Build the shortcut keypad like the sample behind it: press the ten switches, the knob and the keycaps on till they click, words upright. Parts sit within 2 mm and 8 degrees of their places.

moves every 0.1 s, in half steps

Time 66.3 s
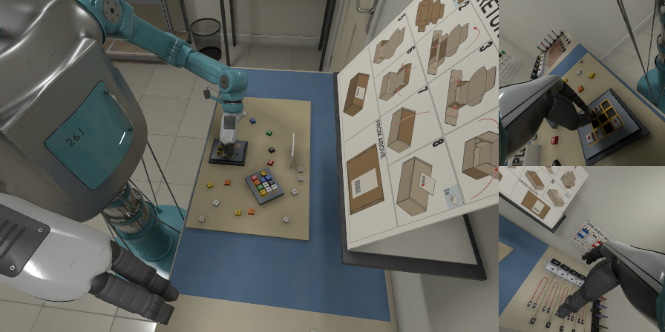C556 R459572265500600500595500469096t515488623i521606624m504606625e382563243 L472692394500600500506500600003t515468624i516445625m507455563e426648466

L499512498
L500506500
hold
hold
Lt501494498i501505498
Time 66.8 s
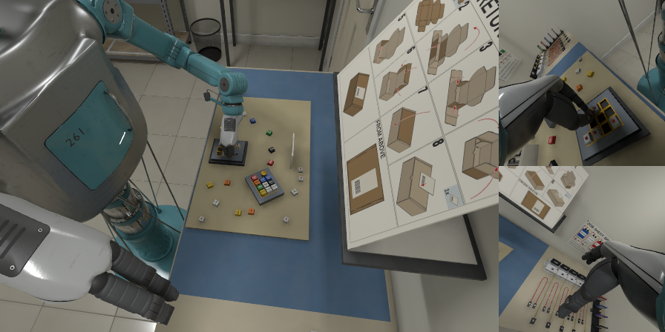C556 R459572265500600500595500469096t515488623i521606624m504606625e382563243 L472694393500600500506500600003t515468624i516445625m507455563e425649466

L500502500t500498499i500502499
Lt500501500i500499500
L500504500t500501500i500499500
L500502500t500502500i500498500
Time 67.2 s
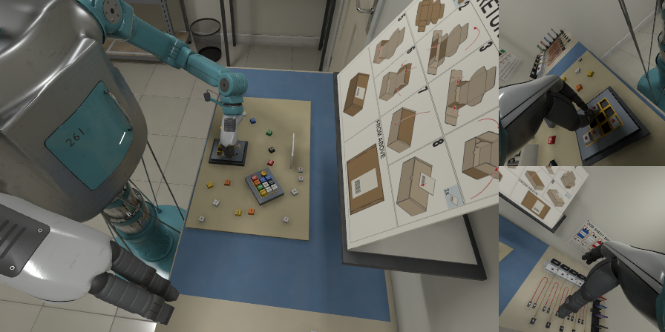C556 R459572265500600500595500469096t515488623i521606624m504606625e382563243 L472694393500600500506500600005t515469624i516443626m507455563e425649466

L500498500t500503500i500498500
L499488503t500503500i499496500e497502499
L500478504t500501500i499495500m500500502
L499484503t500499500m500500504
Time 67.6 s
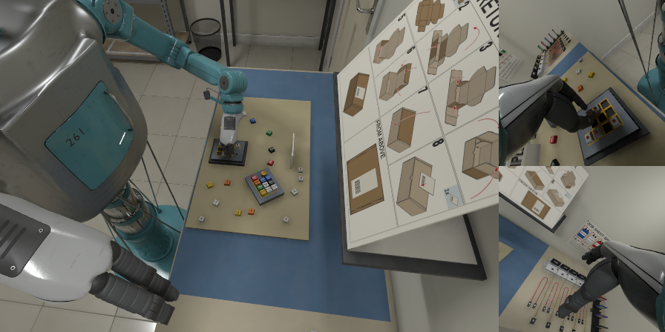C556 R459572265500600500595500469096t515488623i521606624m504606625e382563243 L472692394500600500506500600009t515472624i515439625m507455563e425649466

Lt500498500m500501504
Lm499501507
hold
Lt500497500i500503500m500500506
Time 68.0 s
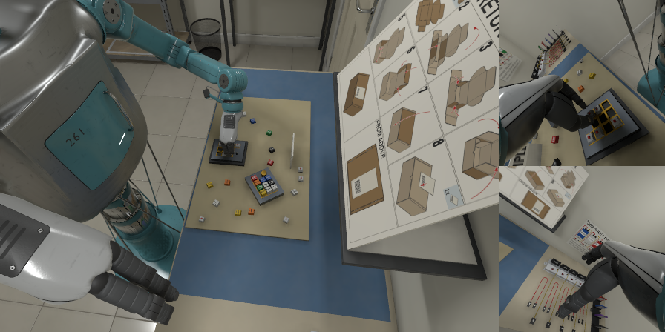C556 R459572265500600500595500469096t515488623i521606624m504606625e382563243 L472691394500600500506500600008t515470624i515437625m506457571e425648466

Lt500495500i501505500
L500502500i501506500
Lt500496500i501506500
L500504500t500496500i500505500
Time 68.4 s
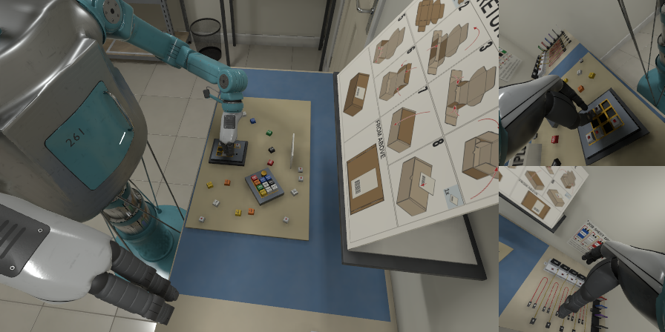C556 R459572265500600500595500469096t515488623i521606624m504606625e382563243 L472692394500600500506500600001t515465624i516443626m507456574e425648466

L500506500t500496500i500506500
L500508500t500496500i501505500
L500510500t500496500
L500512500t500496500
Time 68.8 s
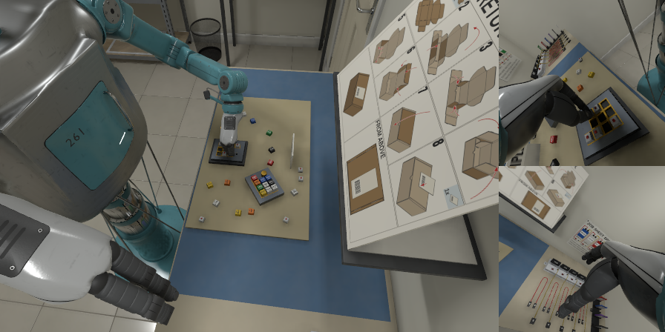C556 R459572265500600500595500469096t515488623i521606624m504606625e382563243 L472693394500600500506500600000t515461624i517447626m507456574e425649466

L498514501t500494498i501508497
L498518501m500500499
Lm500500498
Lt501493498
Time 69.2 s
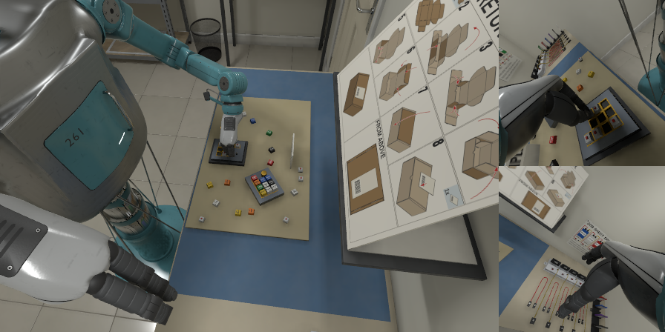C556 R459572265500600500595500469096t515488623i521606624m504606625e382563243 L472693394500600500506500600000t515461624i517450625m507456573e425649465

Lm500500498
hold
L499514503t501495498i501504499
L499504503t500498500i500501500m500500501
L498494505t500501500i500499500
L497480513t500502500
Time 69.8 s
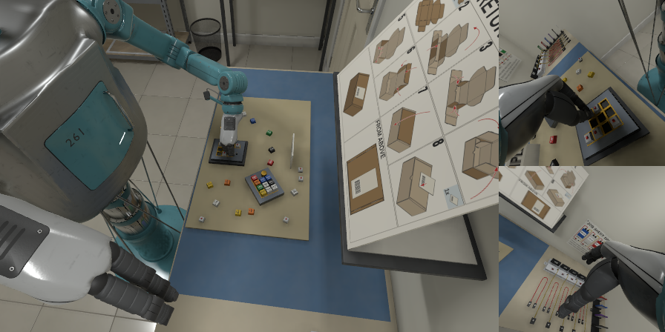C556 R459572265500600500595500469096t515488623i521606624m504606625e382563243 L472693394500600500506500600000t515461624i517448626m507456572e425649466

L494472528500498500500t500503500i500498499
L488478562t500505500i499492500
L483490596500496500500t500509500i498485501m500500501
L479498615t500514500i498478501m500500502e442448573
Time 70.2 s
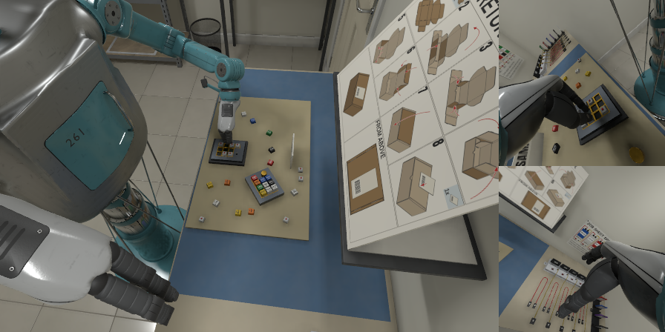C556 R459572265500600500595500469096t515488623i521606624m504606625e382563243 L470689406500600500504500600001t515467624i516444625m507456572e420642476

L475504622500496500500i499484500e436446565
L476506623501496502500e435448554
L478506622501496502500e438456542
L478508622501496502500
